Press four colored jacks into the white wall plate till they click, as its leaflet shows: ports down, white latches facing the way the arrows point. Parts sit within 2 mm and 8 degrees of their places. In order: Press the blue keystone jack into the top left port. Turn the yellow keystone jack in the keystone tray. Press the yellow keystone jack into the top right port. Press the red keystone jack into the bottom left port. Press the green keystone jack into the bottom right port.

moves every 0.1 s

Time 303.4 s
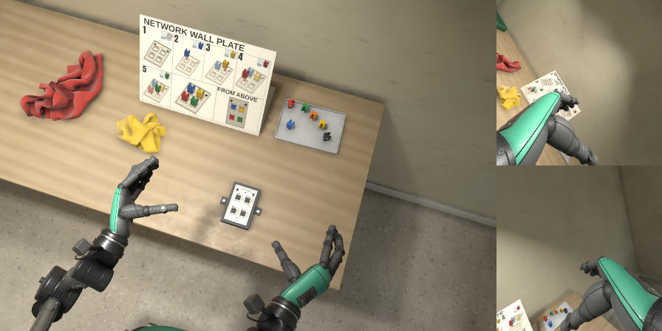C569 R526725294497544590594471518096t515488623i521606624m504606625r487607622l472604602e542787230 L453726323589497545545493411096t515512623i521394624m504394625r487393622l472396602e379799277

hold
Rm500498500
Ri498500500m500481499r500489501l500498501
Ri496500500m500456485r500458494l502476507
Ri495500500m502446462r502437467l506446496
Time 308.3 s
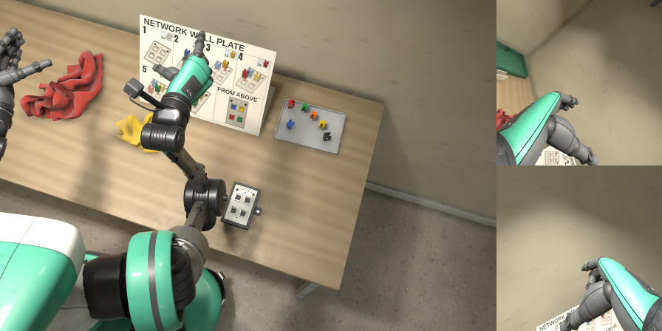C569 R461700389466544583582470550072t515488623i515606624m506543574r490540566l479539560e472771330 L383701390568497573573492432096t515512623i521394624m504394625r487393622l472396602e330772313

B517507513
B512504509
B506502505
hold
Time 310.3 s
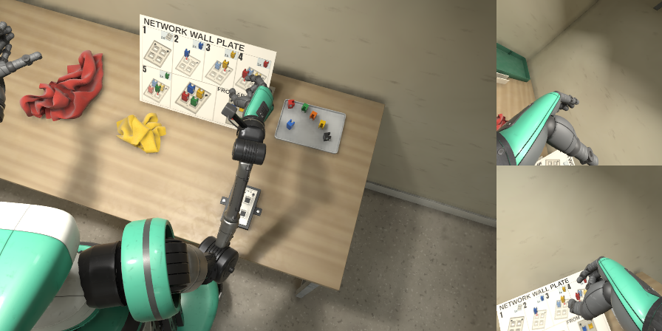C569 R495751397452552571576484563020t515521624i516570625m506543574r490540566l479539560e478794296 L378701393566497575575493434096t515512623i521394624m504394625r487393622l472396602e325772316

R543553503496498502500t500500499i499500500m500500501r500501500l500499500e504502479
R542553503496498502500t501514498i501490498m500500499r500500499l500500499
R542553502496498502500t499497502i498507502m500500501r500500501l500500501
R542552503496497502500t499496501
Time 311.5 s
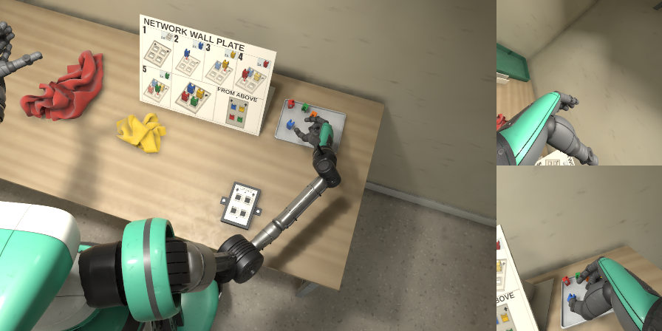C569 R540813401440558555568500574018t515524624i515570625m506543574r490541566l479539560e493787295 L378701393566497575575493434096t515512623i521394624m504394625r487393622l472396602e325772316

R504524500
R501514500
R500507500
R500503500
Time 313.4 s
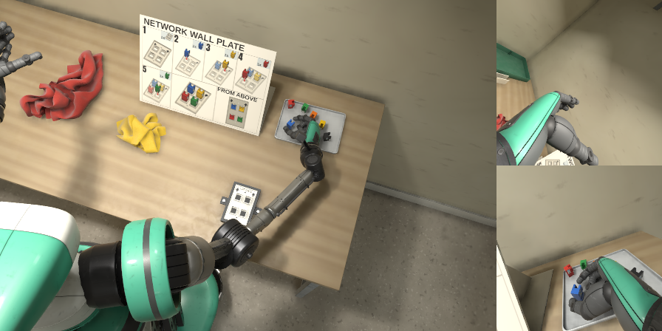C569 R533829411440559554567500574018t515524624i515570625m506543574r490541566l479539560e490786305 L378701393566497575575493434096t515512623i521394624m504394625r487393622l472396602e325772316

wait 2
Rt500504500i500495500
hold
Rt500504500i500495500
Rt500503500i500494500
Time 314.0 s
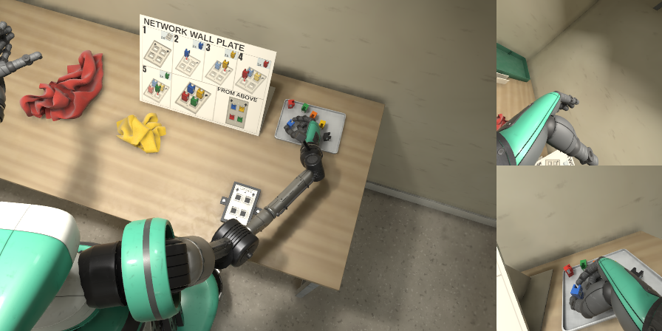C569 R533829411440559554567500574012t515527624i515565626m506543574r490541566l479539560e490786305 L378701393566497575575493434096t515512623i521394624m504394625r487393622l472396602e325772316

Rt500503500
Rt500503500i500494500
Rt500501500i500497499
Rt500505499i501493498m500500499r500500499l500500499
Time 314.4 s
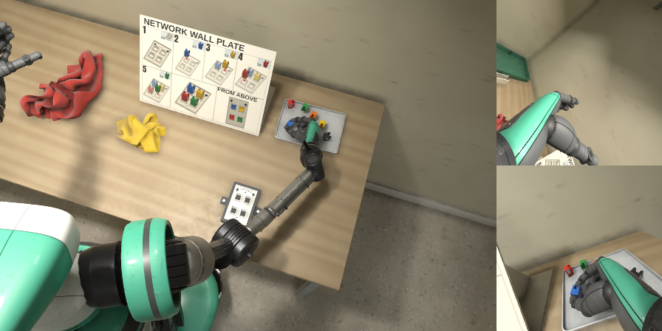C569 R533829411440559555567500574009t515528624i515561626m506543574r490541566l479539560e490786305 L378701393566497575575493434096t515512623i521394624m504394625r487393622l472396602e325772316

Rt501510497i502490496m500500497r500500497l500500497
Rt501512497i502490497l501500497
R499495499t501512497i502489497m500500497r500500497
R499485497m500500497r500500497l501501498
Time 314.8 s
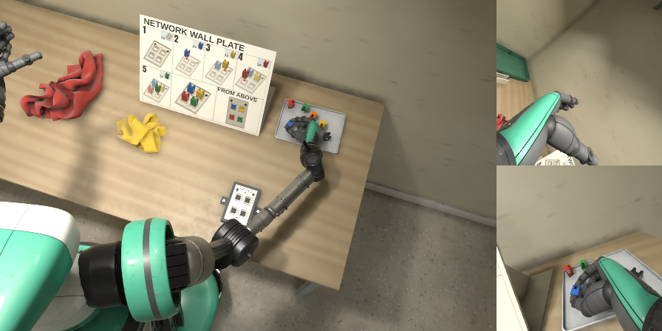C569 R533828411440559555567500574007t515530624i516560626m506543571r490540563l479539557e490786305 L378701393566497575575493434096t515512623i521394624m504394625r487393622l472396602e325772316

R494476489500498500500m500500497l500500498
R485472477500495500500i501489496m500500497r500500497l500500498
R475476462500492500500m500500497l500500498
R468483450501489500500m500500497r500500497l500501498
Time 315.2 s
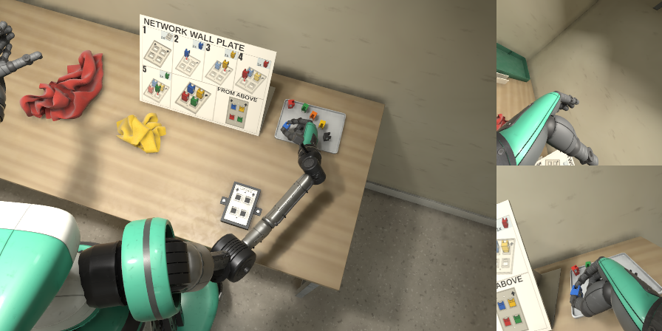C569 R527819402438559551563500577007t515530624i516560625m506544567r491540560l479540554e488790294 L378701393566497575575493434096t515512623i521394624m504394625r487393622l472396602e325772316

R463489442501488500500
R461492440500487501500m500500497r499501498l500501498
R461493440500487501500e485501445
R463494440500487500500e497490436
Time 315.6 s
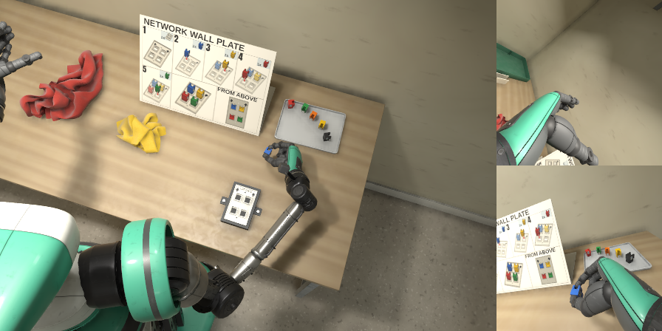C569 R511815378431560540550500587007t515529624i516560625m506544564r490541557l478541552e481794272 L378701393566497575575493434096t515512623i521394624m504394625r487393622l472396602e325772316

R464495441500487500500t502512497m500501499r500501499l500501499e508477429
R464496444500487501500e514467430
R469501451501489502500e510468444
R475509461500491501500e505474461
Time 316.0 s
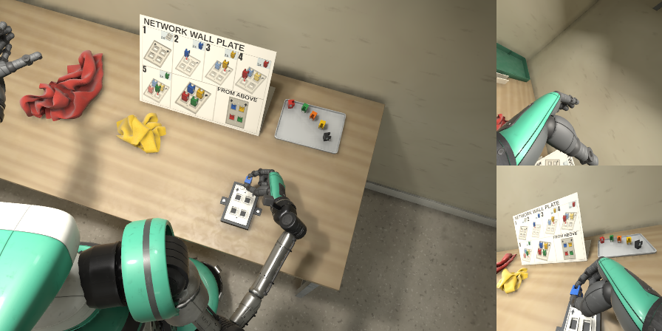C569 R497814354425560529536500593008t515529624i516560625m507545563r490542556l478542551e484783245 L378701393566497575575493434096t515512623i521394624m504394625r487393622l472396602e325772316

R483514475500494501500e502483477
R491514488
R497511495
R500506499
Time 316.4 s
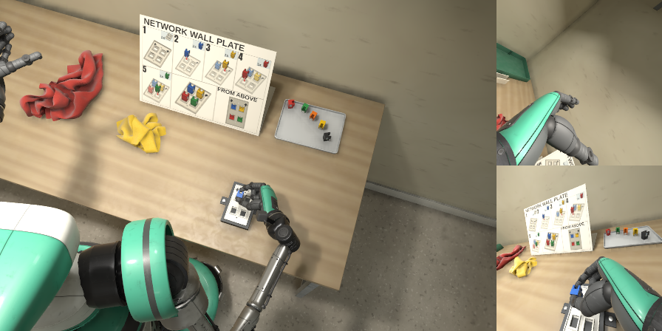C569 R492819347423559525531500595008t515529624i516560625m507545563r490542556l478542551e484779239 L378701393566497575575493434096t515512623i521394624m504394625r487393622l472396602e325772316

hold
hold
hold
hold
hold
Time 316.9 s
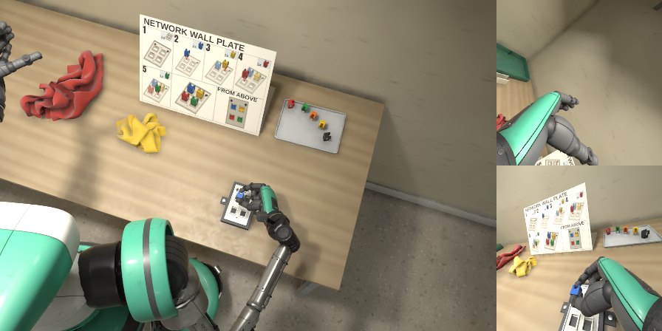C569 R492820347423559525530500595008t515529624i516560625m507545563r490542556l478542551e484779240 L378701393566497575575493434096t515512623i521394624m504394625r487393622l472396602e325772316

hold
R500501500
R499503501501500500500
R498504502e502499500
R497505503501500500500e503498500
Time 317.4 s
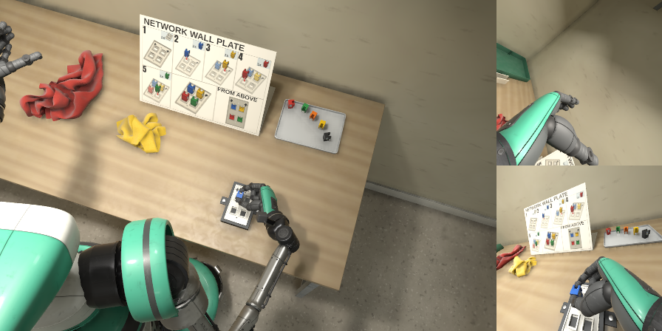C569 R492821348423559525530499595008t515529624i516560625m507545563r490542556l478542551e484779240 L378701393566497575575493434096t515512623i521394624m504394625r487393622l472396602e325772316

R498505503501500500500e503499500
R498505502502500500500e501501501
R498505502e501500501
R498505502e501500501
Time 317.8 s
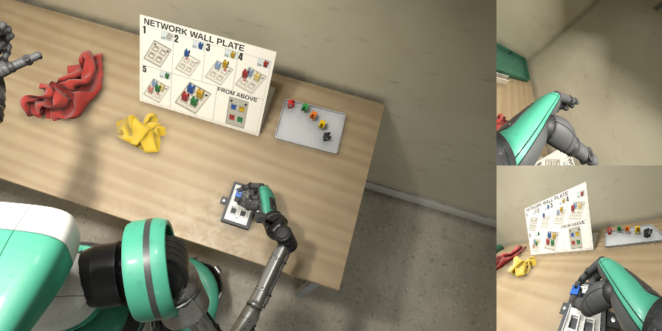C569 R491823349423558526530497595008t515529624i516560625m507545563r490542556l478542551e485779240 L378701393566497575575493434096t515512623i521394624m504394625r487393622l472396602e325772316

R499504502e501500501
R500504501501501500500e500501501
R500503500e499501500
R500504500e499501501
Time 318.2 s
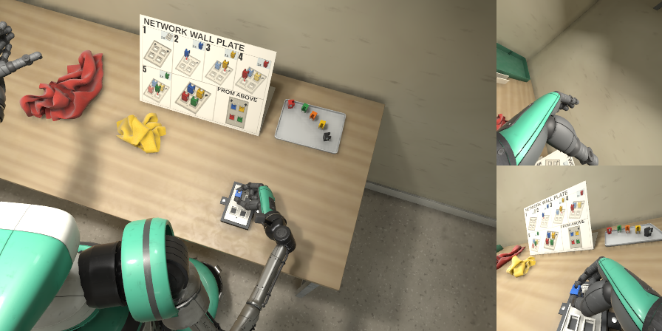C569 R491825349423558527531496595008t515529624i516560625m507545563r490542556l478542551e485779240 L378701393566497575575493434096t515512623i521394624m504394625r487393622l472396602e325772316

R500504500e499502502
R500505500
hold
hold
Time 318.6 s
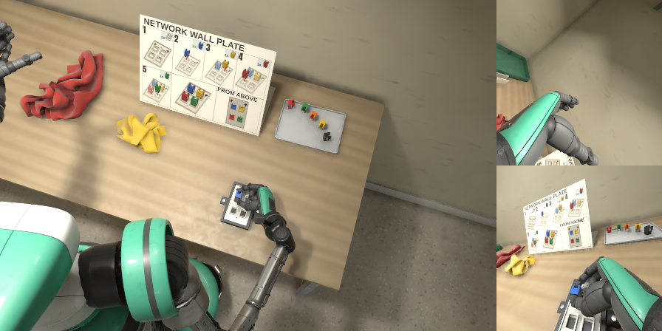C569 R491826350423558527531496595008t515529624i516560625m507545563r490542556l478542551e484780241 L378701393566497575575493434096t515512623i521394624m504394625r487393622l472396602e325772316

hold
Rt502519494i503483494m500500501l500500501
Rt504532486i506471486m500500502r500501501
R500501499t505539481i507464480m500500501
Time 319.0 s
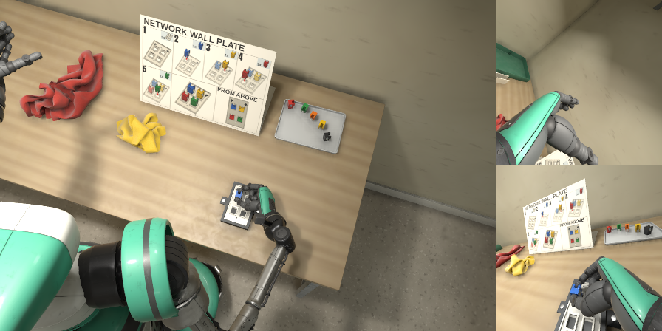C569 R491826350423558527531496595006t515531624i516560625m507545564r490542557l478542552e484780241 L378701393566497575575493434096t515512623i521394624m504394625r487393622l472396602e325772316

R500503499i508464480r500501500
R500505500i508463479m500500499l501500499
R500507500r500500499
R500509500
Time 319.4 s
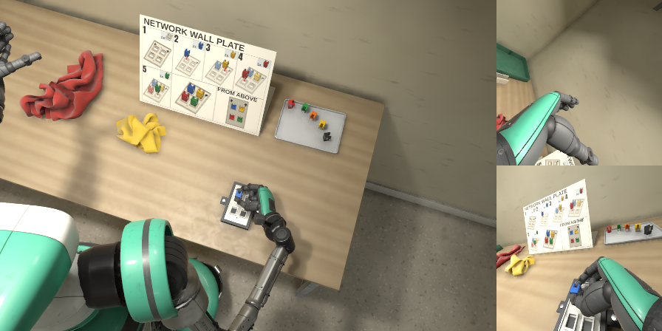C569 R491827350423557528531496595005t517532624i516560625m507545563r490543556l478542551e484780242 L378701393566497575575493434096t515512623i521394624m504394625r487393622l472396602e325772316

R499511499
R499513499
R500500501499500500500
hold
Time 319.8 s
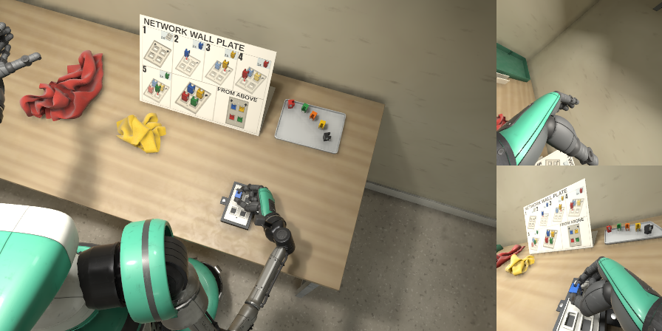C569 R491827349423557527531496595005t517532624i516560625m507545563r490543556l478542551e484781242 L378701393566497575575493434096t515512623i521394624m504394625r487393622l472396602e325772316

hold
hold
R500500500
hold
Rt502526490i505474488
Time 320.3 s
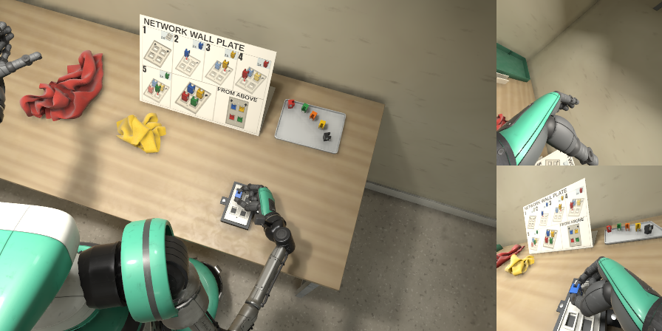C569 R491827349423557527531496595006t517531624i516560625m507545563r490543556l478542551e484781242 L378701393566497575575493434096t515512623i521394624m504394625r487393622l472396602e325772316

R500500500499500499500t500506498i501493498
Rt500499500i500501500
Rt500499500i500501500
Rt500499500i500501500
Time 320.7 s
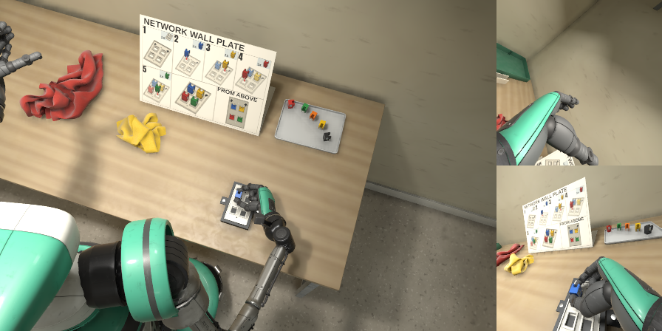C569 R491827349423558527531497595009t517529624i515562626m507545563r490543556l478542551e484780241 L378701393566497575575493434096t515512623i521394624m504394625r487393622l472396602e325772316

Rt500498500i500502500
R499500500t499495500i499505500m500500502r500499502l500499501
Rt499496500i500505499m500497504r500499504l501497503
Rt499499500m500499507l500498505
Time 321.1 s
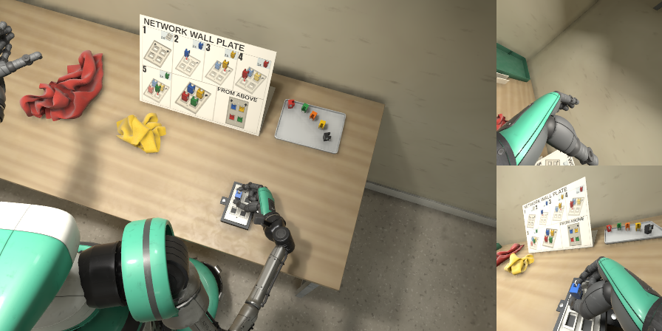C569 R490827349423558527531497595015t516525624i515567625m507543566r490542559l479540553e484780241 L378701393566497575575493434096t515512623i521394624m504394625r487393622l472396602e325772316

Rt499501500i500501500m500500504r500499506
R501497500m500500503l500500502
R501488501m500500502r500499505l500500502
R504478504500503500500m500500502r500500502
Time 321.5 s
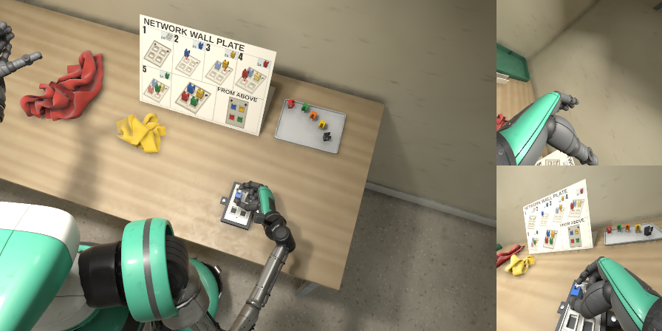C569 R491824350423558527531497595014t516526624i515568625m507543571r490540565l478539557e485780241 L378701393566497575575493434096t515512623i521394624m504394625r487393622l472396602e325772316

R511472510499509498500m500500502r500500502l500500502
R521474517498516497500m500500502
R533483527496525495500m500500502l501500502
R541492535495532494500e504505510
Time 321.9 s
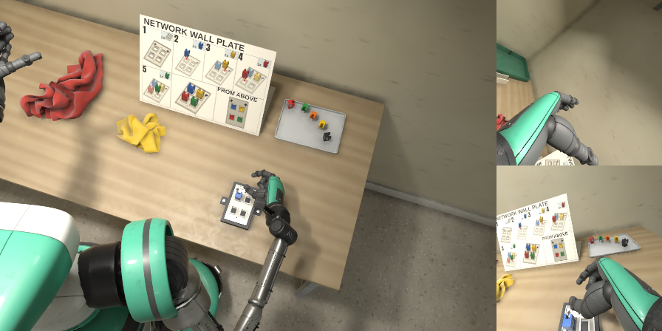C569 R501816359436564543555498583014t516526624i515568625m507543573r490540566l479539559e488777239 L378701393566497575575493434096t515512623i521394624m504394625r487393622l472396602e325772316

R541496537495534494500m499501502e490521522
R539498537495533495500e473536538
R540500539493535495500e464543556
R543501543491537496500e473536568
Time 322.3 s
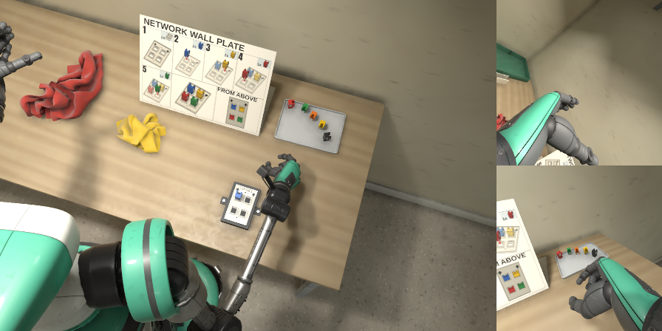C569 R520815375467572562587498549014t516526624i515568625m506543574r490540566l479539559e480789253 L378701393566497575575493434096t515512623i521394624m504394625r487393622l472396602e325771316

R545502546490539497500e494523573
R548502547490540498500e503512580
R547501546490539498500e500504588
R543500544491536500500e498493591
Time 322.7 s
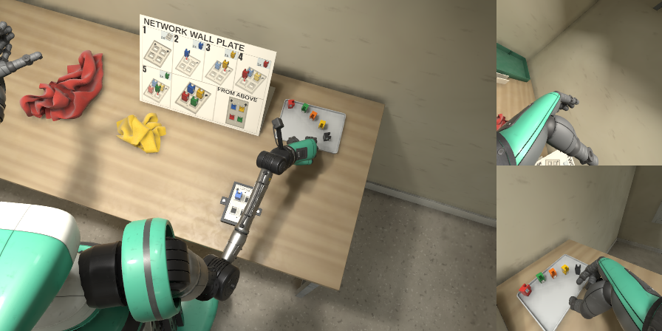C569 R541816394502580561600500497014t516526624i515568625m506543574r490540566l479539559e479795284 L378701393566497575575493434096t515512623i521394624m504394625r487393622l472396602e325771316

R535501537492530501500
R528502530493525501500
R519504520495517500500
R511506511497510500500
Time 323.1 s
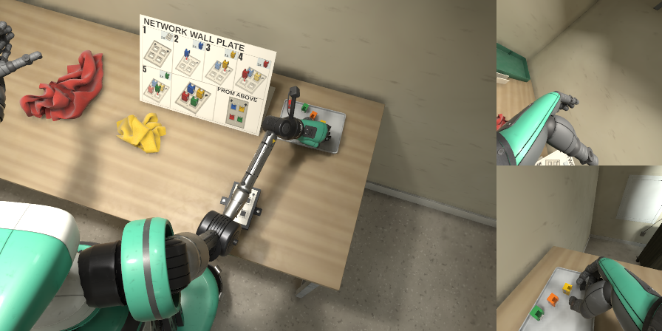C569 R552817405519584552594499467014t516526624i515568625m506543574r490540566l479539559e480788311 L378701393566497575575493434096t515512623i521394624m504394625r487393622l472396602e325771316

R504506504498505501500
R502503502
hold
hold
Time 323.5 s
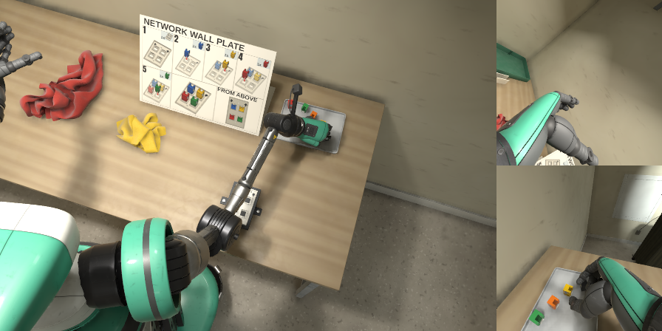C569 R553818405520584550593500464014t516526624i515568625m506543574r490540566l479539559e480786315 L378701393566497575575493434096t515512623i521394624m504394625r487393622l472396602e325771316

hold
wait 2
R502501503500501500500
R506503506
R511507510501502500500
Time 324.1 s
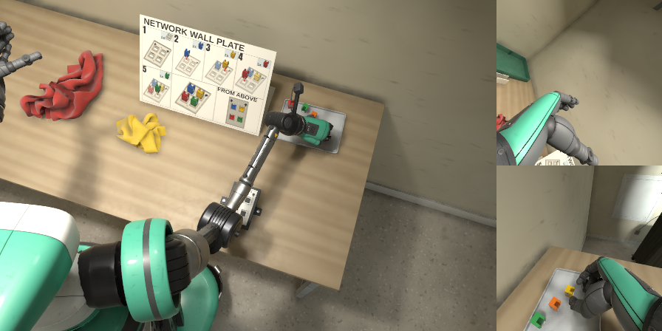C569 R555819407520584550593499463014t516526624i515568625m506543574r490540566l479539559e481785316 L378701393566497575575493434096t515512623i521394624m504394625r487393622l472396602e325771316

R512512512501502500500
R509515509
R505515504500501500500
R502512501
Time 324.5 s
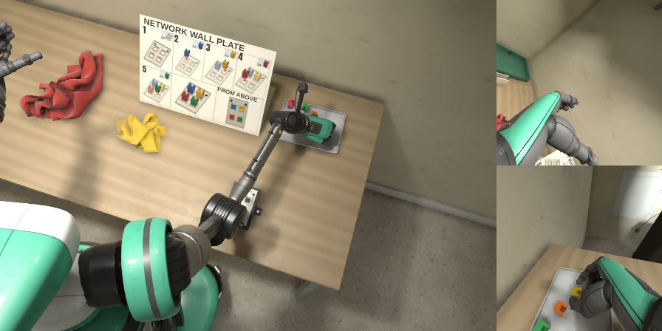C569 R558825410521584550592500461014t516526624i515568625m506543574r490540566l479539559e483781321 L378701393566497575575493434096t515512623i521394624m504394625r487393622l472396602e325771316

R500508500
hold
hold
R500500500
